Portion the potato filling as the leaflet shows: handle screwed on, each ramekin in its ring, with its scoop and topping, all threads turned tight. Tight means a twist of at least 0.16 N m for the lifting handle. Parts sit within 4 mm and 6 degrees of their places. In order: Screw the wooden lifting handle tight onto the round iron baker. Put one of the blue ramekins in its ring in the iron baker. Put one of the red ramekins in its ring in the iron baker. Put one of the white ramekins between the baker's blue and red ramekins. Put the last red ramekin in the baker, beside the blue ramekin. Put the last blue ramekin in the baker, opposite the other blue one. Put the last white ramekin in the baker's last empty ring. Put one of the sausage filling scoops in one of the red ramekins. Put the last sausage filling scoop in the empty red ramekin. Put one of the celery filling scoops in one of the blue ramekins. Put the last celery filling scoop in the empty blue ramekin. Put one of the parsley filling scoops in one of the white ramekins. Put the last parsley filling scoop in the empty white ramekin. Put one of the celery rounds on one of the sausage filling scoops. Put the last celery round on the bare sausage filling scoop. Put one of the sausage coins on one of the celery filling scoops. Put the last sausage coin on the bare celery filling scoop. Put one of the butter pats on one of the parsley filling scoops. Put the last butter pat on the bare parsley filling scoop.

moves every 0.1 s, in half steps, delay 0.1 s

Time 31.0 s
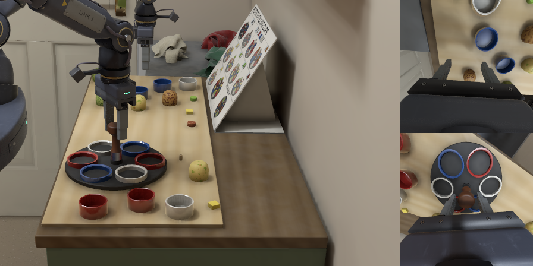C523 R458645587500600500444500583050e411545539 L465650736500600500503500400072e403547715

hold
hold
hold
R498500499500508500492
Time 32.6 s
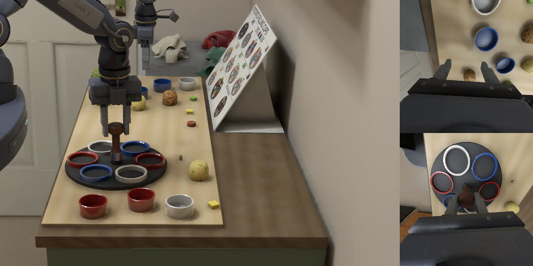C523 R458645587500600500598500520037e407538550 L465650736500600500503500400072e403547715

R498498499500614500500
R498498499500614500500
R498498499500614500500
R498498499500614500500
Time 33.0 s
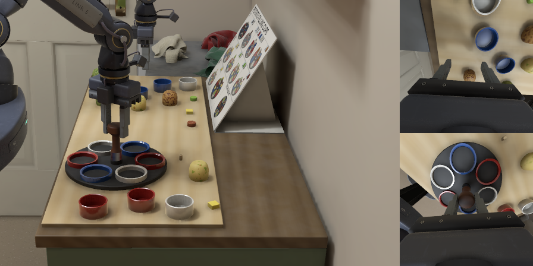C523 R458645587500600500581500441037e406536555 L465650736500600500503500400072e403547715

R498498499500610500500
R498498499500612500500
R498498499500612500500
R498498499500612500500
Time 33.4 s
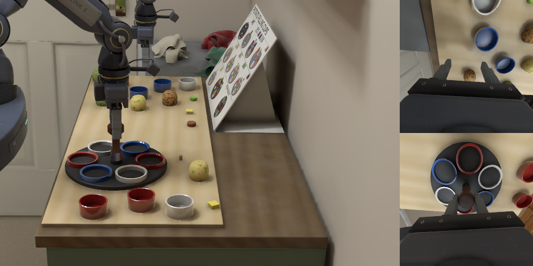C523 R458645587500600500511500401037e405534561 L465650736500600500503500400072e403547715

R498498499500612500500
R498498499500614500500
R498498499500614500500
R498498499500610500500
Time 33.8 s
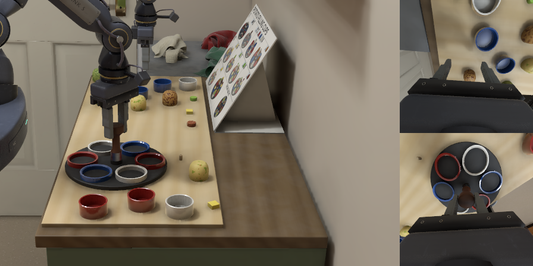C523 R458645587500600500434500425037e404533567 L465650736500600500503500400072e403547715

R498498499500612500500
R498498499500612500500
R498498499500612500500
R498498499500612500500
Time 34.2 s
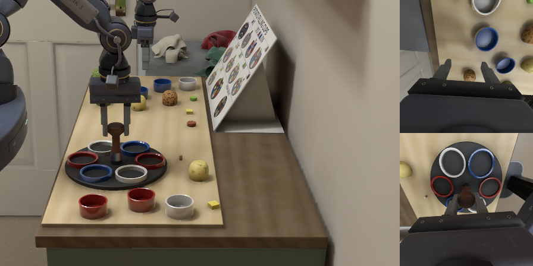C523 R458645587500600500400500497037e402532574 L465650736500600500503500400072e403547715

R498496499500612500500
R498496499500612500500
R498496499500612500500
R497496498499604502500e495508559
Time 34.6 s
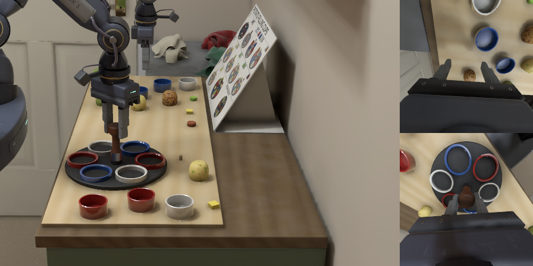C523 R458645587500600501430500572037e401532583 L465650736500600500503500400072e403547715

R498496499499566502500
R498496499500522500500
hold
hold
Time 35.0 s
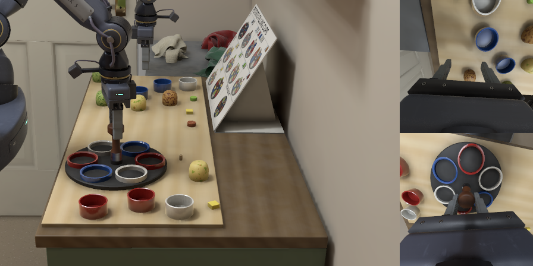C523 R458645587500600500473500596037e400533591 L465650736500600500503500400072e403547715

hold
hold
hold
R498494499
hold
hold
R498494499500500500514
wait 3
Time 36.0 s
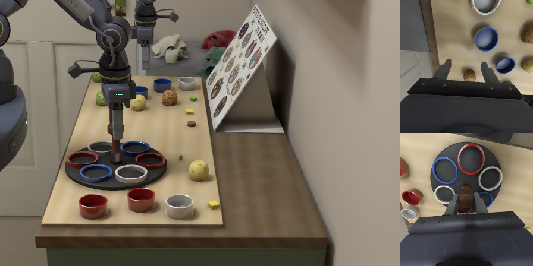C523 R458645587500600500473500596042e400533591 L465650736500600500503500400072e403547715

hold
hold
R497500498500476500500
R497500498500432500500
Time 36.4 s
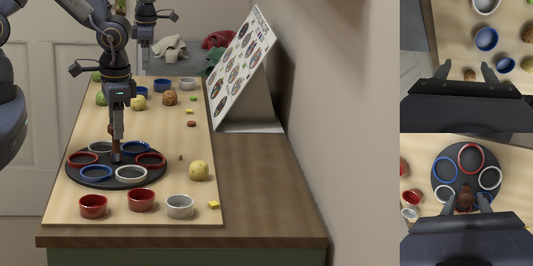C523 R458645588500600500471500596050e400533591 L465650736500600500503500400072e403547715

R497500498500400500500
R498498499500390500500
R498498499500388500500
R500498497501390498500
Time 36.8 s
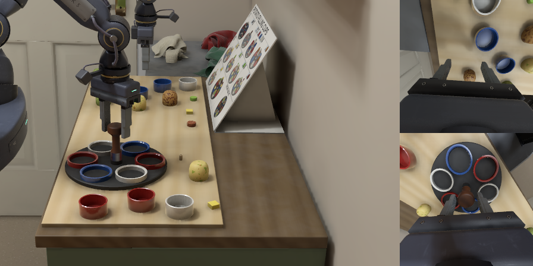C523 R458645588500600500415500553051e401532583 L465650736500600500503500400072e403547715

R497500498501388498500
R497500498500388500500
R498498499500388500500
R498498499500390500500
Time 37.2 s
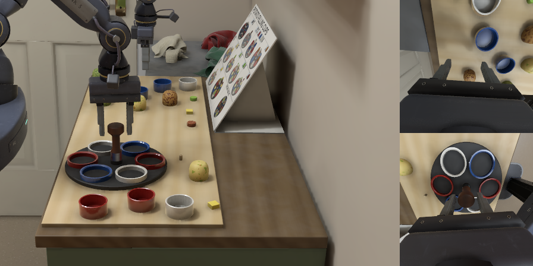C523 R458645587500600500404500474051e402532574 L465650736500600500503500400072e403547715

R498498499500388500500
R498498499500390500500
R498500499500390500500
R498500499500388500500
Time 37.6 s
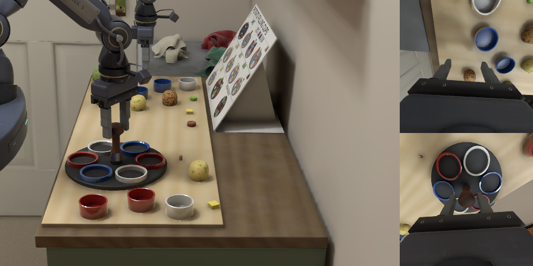C523 R458645587500600500453500412051e403533567 L465650736500600500503500400072e403547715

R498498499500386500500
R498498499500390500500
R497500498500388500500
R498500499500388500500
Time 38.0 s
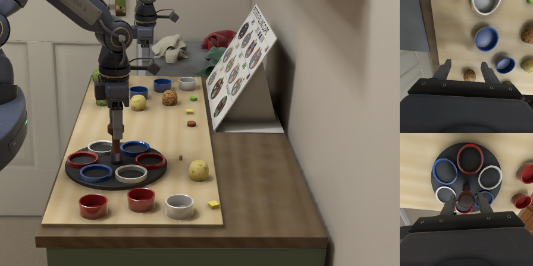C523 R458645588500600500533500406051e405534561 L465650736500600500503500400072e403547715

R498498499500386500500
R498498499500388500500
R497500498500388500500
R498500499500390500500
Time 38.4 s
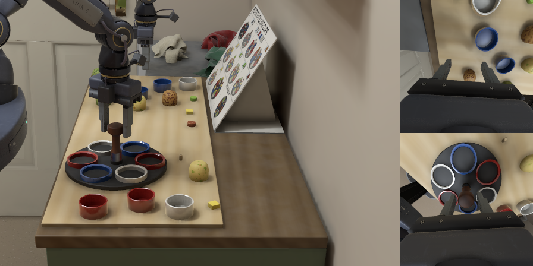C523 R458645587500600500592500461051e406536555 L465650736500600500503500400072e403547715

R498500499500388500500
R497498500500388500500
R497498500500390500500
R498500499500388500500
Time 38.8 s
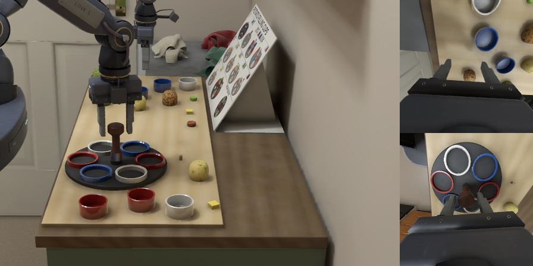C523 R458645588500600500591500541051e407538550 L465650736500600500503500400072e403547715

R498500499500386500500
R498498499500388500500
R498498499501388498500
R498500499503388500500
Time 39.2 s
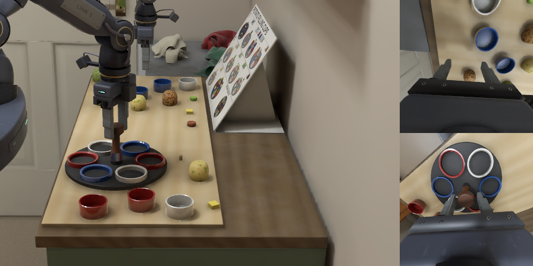C523 R458644588500600500532500595051e409541546 L465650736500600500503500400072e403547715

R497500498500388500500
R498500499500386500500
R498498499500412500500
R498498499500456500500
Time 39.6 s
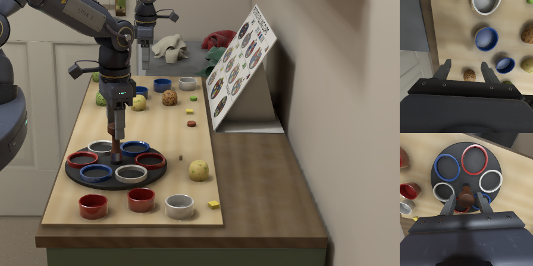C523 R458645587500600500453500588051e410544541 L465650736500600500503500400072e403547715

hold
R497500500500500500500
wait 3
R498502499
hold
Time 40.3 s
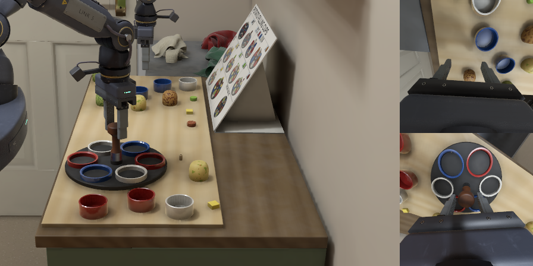C523 R458645588500600500444500583050e411545540 L465650736500600500503500400072e403547715

hold
hold
L515490487
L536482472
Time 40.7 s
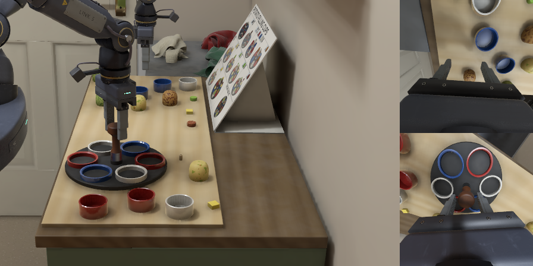C523 R458645588500600500445500583050e411545540 L465650736500600500503500400072e403547715

L548484464
L547492465
L536502472
L519510485
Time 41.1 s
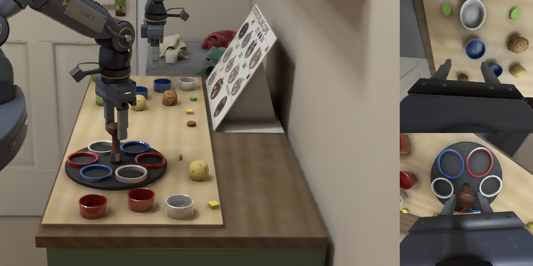C523 R458645587500600500445500583050e411545540 L474647730500600500503500400072e409549712

L508510493
L501506498
L498502499
hold
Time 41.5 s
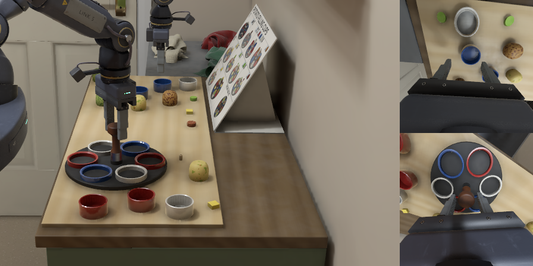C523 R458645588500600500445500583050e411545540 L477650728500600500503500400072e411551712

hold
hold
hold
R498498499500500500479
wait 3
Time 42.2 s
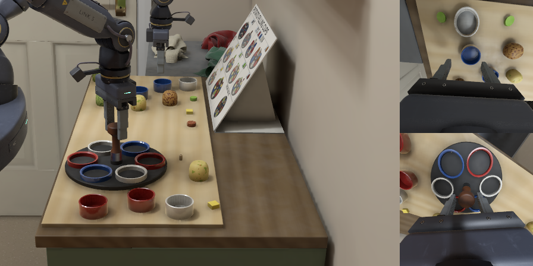C523 R458645587500600500445500583045e411545540 L477650728500600500503500400072e411551712

hold
hold
R498500499500524500492
R498500499500568500500
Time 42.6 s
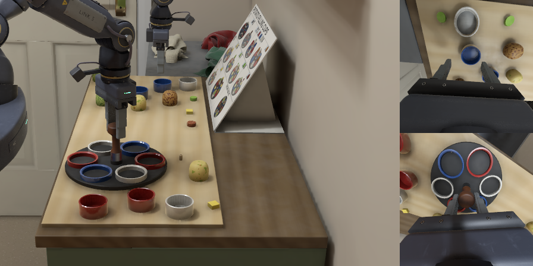C523 R458645587500600500446500584037e411545540 L477650728500600500503500400072e411551712

R498500499500600500500
R498500499500610500500
R498500499500610500500
R497500500500612500500
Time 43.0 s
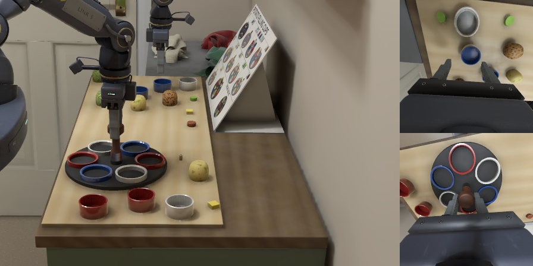C523 R458645587500600500514500599036e410542543 L477650728500600500503500400072e411551712

R497498500500610500500
R497498500500610500500
R497498500500610500500
R497498500500610500500
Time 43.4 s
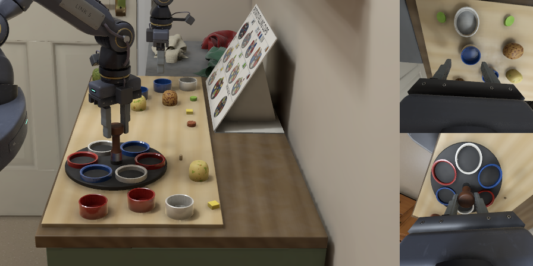C523 R458645587500600500582500557036e408540548 L477650728500600500503500400072e411551712

R497498500500610500500
R497498500500612500500
R498498499500612500500
R498498499500612500500
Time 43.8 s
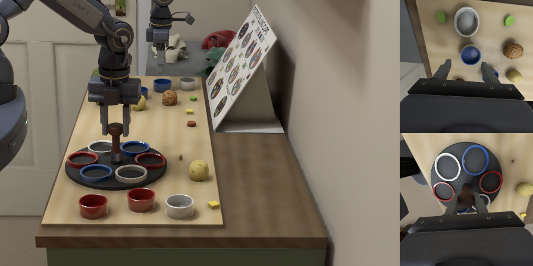C523 R458645587500600500598500479036e407537553 L477650728500600500503500400072e411551712

R500498500500610500500
R500498500499610502500
R500498500500612500500
R500498500500610500500
